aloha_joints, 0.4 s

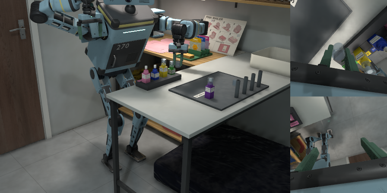R joints 52 113 18 131 134 -103 45, 268 -360 338, 0 0 -100, 0 -100 0, 110. L joints 119 30 -82 106 -89 98 20, 480 107 145, 0 1 -100, -82 -57 -1, 29. Torso joints 364. Base. Camera 1872 -1173 736, -74 55 -40, 59 80 0
[2.075, 0.524, -1.429, 1.845, -1.559, 1.708, 0.350, 0.27, 0.910, 1.978, 0.315, 2.281, 2.347, -1.801, 0.791, 1.00, 0.364, 0.000, 0.000, 0.000]

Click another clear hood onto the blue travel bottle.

[2.126, 0.350, -1.408, 1.970, -1.479, 1.725, 0.671, 0.18, 0.909, 1.978, 0.314, 2.281, 2.346, -1.801, 0.791, 1.00, 0.364, 0.000, 0.000, 0.000]
